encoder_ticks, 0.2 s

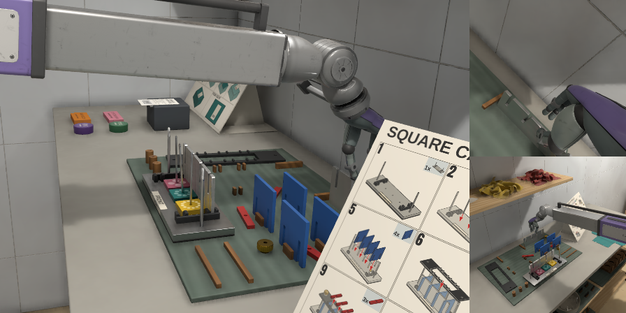R joints 5 85 304 5 -48 -8, 940 -56 915, 0 0 -100, 100 1 0, 25, tips 15 27 122, 21 68 123, 4 67 123, -13 68 119, -27 70 108. Torso joints 690. Base. Camera 323 -743 1229, 43 84 -32, 90 -44 4
2109,3010,304,2105,1504,1954,25,15,27,122,21,68,123,4,67,123,-13,68,119,-27,70,108,690,0,0,2048

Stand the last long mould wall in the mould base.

2108,2998,307,2101,1517,1961,25,15,27,122,21,68,123,4,67,123,-13,68,119,-27,70,108,690,0,0,2048
